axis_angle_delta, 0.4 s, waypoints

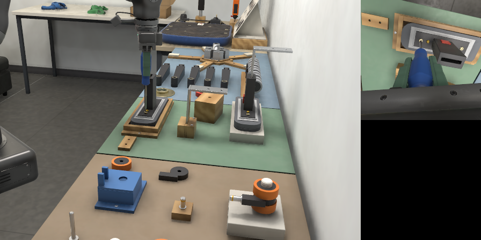R 542 -108 941, 0 0 -100, 62 79 0, 27. Base. Camera -200 -957 1267, 67 63 -40, 70 -72 3

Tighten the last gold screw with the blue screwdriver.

position: -0.1 0.0 -0.8; rotation: 0.00 -0.02 -1.00 17.6; gripper: 0.0
base: 0.0 0.0 0.0
